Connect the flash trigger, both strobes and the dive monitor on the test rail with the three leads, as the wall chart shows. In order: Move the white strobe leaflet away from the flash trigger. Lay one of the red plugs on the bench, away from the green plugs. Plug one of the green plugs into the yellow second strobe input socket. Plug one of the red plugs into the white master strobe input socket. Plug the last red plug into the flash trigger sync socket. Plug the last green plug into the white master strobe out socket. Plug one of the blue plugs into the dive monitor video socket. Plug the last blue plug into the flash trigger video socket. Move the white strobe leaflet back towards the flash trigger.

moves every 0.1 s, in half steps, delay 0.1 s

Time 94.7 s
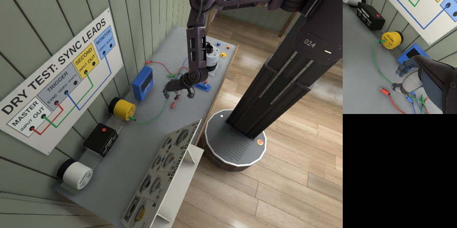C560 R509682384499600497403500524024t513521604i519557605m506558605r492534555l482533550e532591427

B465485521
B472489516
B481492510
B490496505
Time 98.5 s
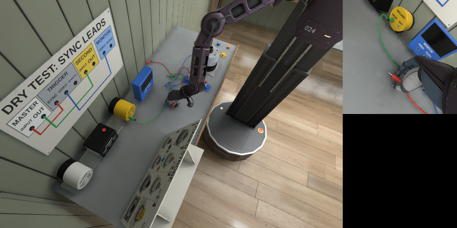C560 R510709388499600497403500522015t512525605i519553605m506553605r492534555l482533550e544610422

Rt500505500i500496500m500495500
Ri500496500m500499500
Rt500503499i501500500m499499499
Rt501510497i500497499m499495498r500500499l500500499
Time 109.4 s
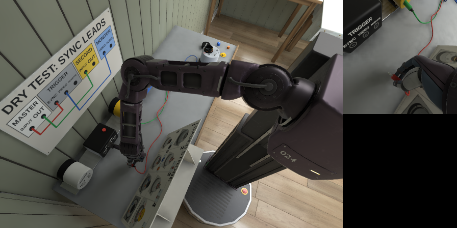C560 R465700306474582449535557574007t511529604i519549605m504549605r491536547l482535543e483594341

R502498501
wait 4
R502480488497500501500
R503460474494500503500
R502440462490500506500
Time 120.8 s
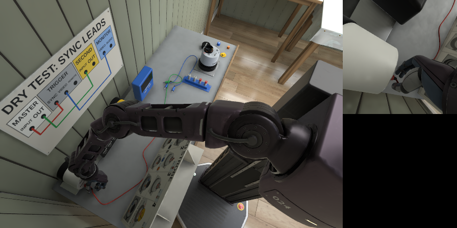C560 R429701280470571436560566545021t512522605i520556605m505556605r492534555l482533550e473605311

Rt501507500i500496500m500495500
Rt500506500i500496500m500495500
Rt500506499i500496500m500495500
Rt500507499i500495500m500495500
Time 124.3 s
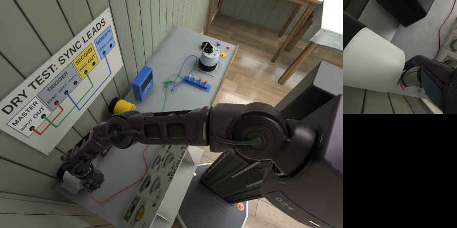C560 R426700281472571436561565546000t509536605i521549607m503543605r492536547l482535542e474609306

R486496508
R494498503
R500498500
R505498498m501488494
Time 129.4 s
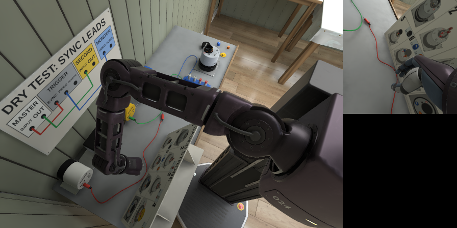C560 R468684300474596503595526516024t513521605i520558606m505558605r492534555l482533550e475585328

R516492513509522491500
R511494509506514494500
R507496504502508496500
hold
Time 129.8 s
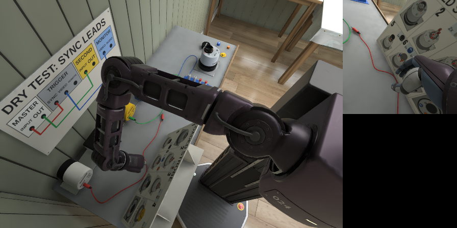C560 R471683304480597512598520503024t513521605i520558606m505558605r492534555l482533550e475584329

hold
hold
B497500500
B489498500
B477496500
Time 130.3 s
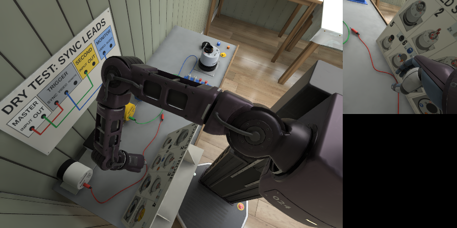C560 R471683304481597512598519503024t513521605i520558606m505558605r492534555l482533550e476583331

R503498506500500500500 B465495500
B455494500
B448492500
B443491500
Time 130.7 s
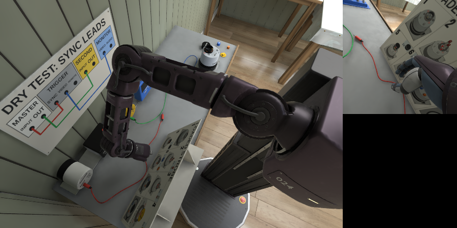C560 R477683317481597513598519503024t513521605i520558606m505558605r492534555l482533550e482583343

B441491500
B440492500
B442492500
B448493500
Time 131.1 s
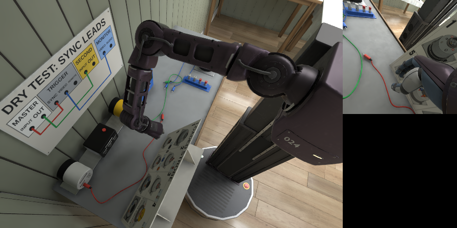C560 R488683341481597512598519503024t513521605i520558606m505558605r492534555l482533550e493584366

B456493500
B465495500
B475496500
B487498500
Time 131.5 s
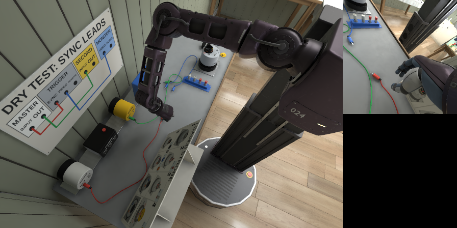C560 R498683360481597512598519503024t513521605i520558606m505558605r492534555l482533550e502584384

hold
hold
R502524492 B500500500
R507546492
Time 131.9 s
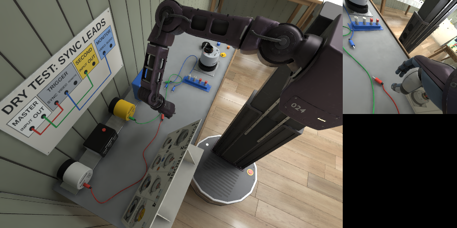C560 R499683362481597512598519503024t513521605i520558606m505558605r492534555l482533550e504584387

R510548494
R507536495
R505524496
R503514495
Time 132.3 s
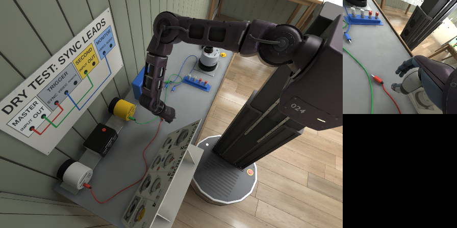C560 R500692361481597512598519503024t513521605i520558606m505558605r492534555l482533550e502590383

hold
hold
hold
hold
hold
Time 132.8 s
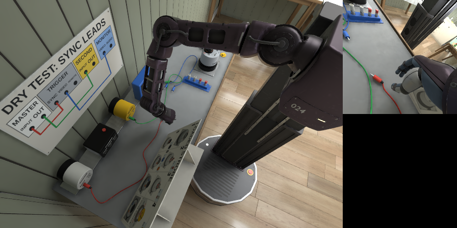C560 R501694360481597512598519503024t513521605i520558606m505558605r492534555l482533550e502591382

R497512510497500494500
R491526525493502487500
R485538535493502480500
R483544539489502478500
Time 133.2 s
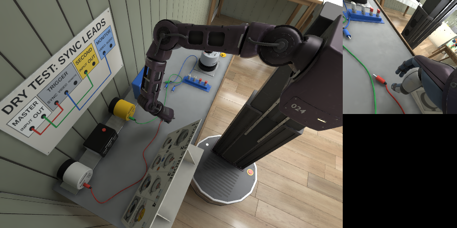C560 R499698364487599510599513501024t513521605i520558606m505558605r492534555l482533550e502593381

R487540532490502481500
R491534520493502487500
R497524510
R501518503
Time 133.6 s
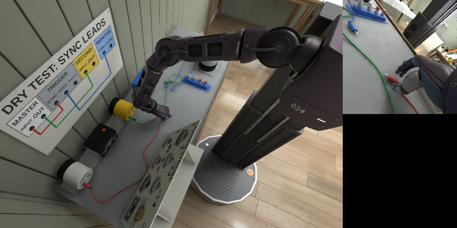C560 R497706370500600504600500499024t513521605i520558606m505558605r492534555l482533550e504604376

R502516501
R500514500
R501508498
hold
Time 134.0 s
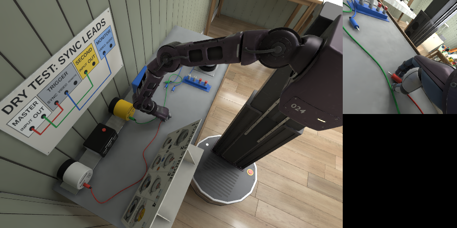C560 R497709370500600504600500499024t513521605i520558606m505558605r492534555l482533550e505609373

hold
Rt500505500i500494500m500496500
hold
Rt500506500i500493500m500495501
R500500500t500505500i500492499m500495500
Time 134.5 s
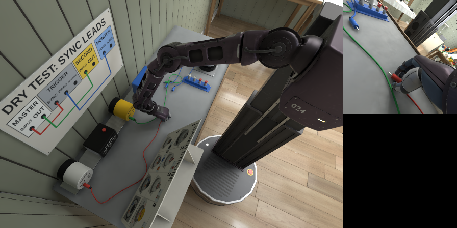C560 R497709370500600504600500500019t513524605i520556606m505555605r492534555l482533550e505609373

Rt500505500i500492499m500495500
Rt500505500i500493500m500494500
Rt500500499i500499500m500497500
Rt501509497i499495498m500497498r500500499
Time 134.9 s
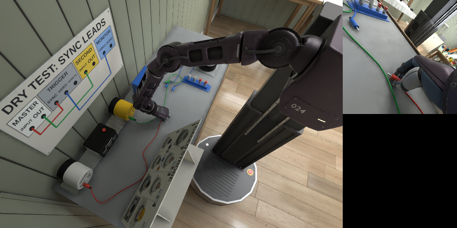C560 R497709370500600504600500500010t513527605i521549606m505550606r492534555l482533550e505609373

Rt502517493i498492496m499494496r500500498l500500498
Rt502523491i497489495m499492495r500500497l501500498
hold
Rt503520492r500500498l501501498
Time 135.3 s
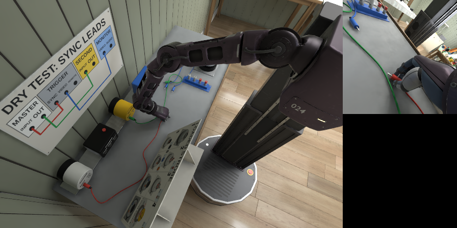C560 R497709370500600504600500500007t512529604i520549606m505550605r492534553l482533548e505609373

Rr500500498
Rr500500498l500500498
hold
Rr500500498l500500498
hold
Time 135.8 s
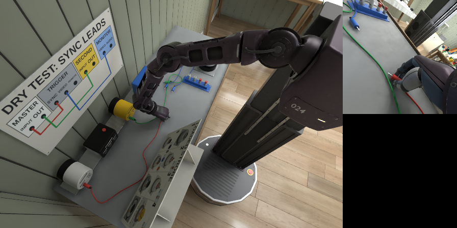C560 R497709370500600504600500500007t512529604i519549605m505549604r492533551l482533546e505609373

R502490496
R502478496r500501498l500501499
R501458498
R501440498
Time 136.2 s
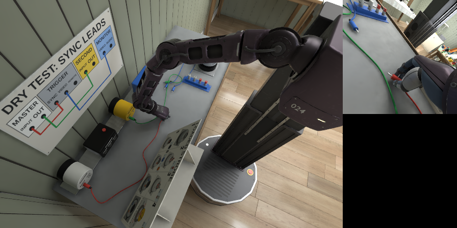C560 R497706370500600504600500500007t512529604i519549606m505549604r492534548l482534544e505607375

R501430494497496501500
R500428488495492504500t502520492r499501499l500501499
R496446482492486510500
R493468476491478513500
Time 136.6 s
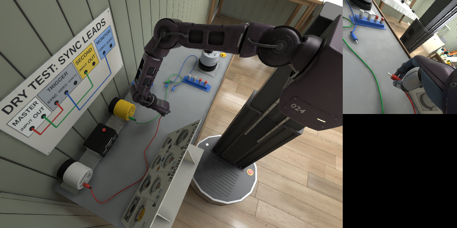C560 R496692368497600502600503504007t512529604i519549606m505549604r492535547l482535543e503593382

R491484470490472518500
R491490470489472519500
R491492470488472518500
R491490470488472518500
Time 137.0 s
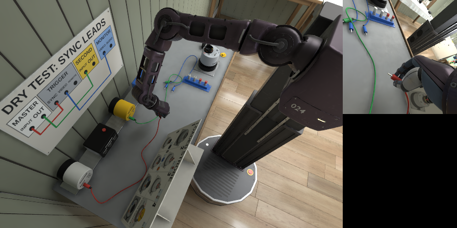C560 R494689362485599492596517523007t512529604i519549606m505550605r491535547l482535543e503588385

R491490470488472518500
R491492470488472518500
R489492471488470518500
R489492471488470518500
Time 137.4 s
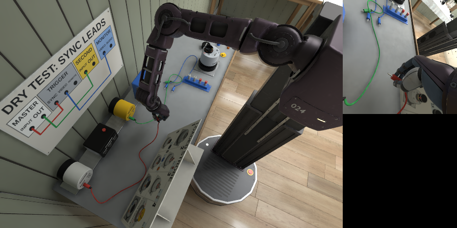C560 R491687355475594478586532540007t512529604i519549606m505550605r491535547l482535543e504585386

R490492472488472518500
R490492472489472519500
R490492472489472519500
R490490469488472518500
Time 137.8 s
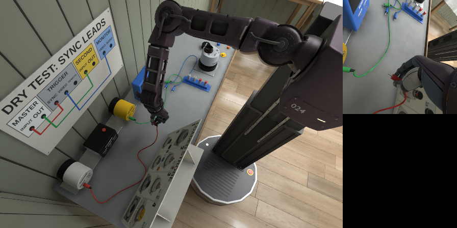C560 R488685349468588464570547554007t512529604i519549606m505550605r491535547l482535543e504584387

R490492472488472518500
R490492472488472518500
R490492472488472518500
R489492471488472518500
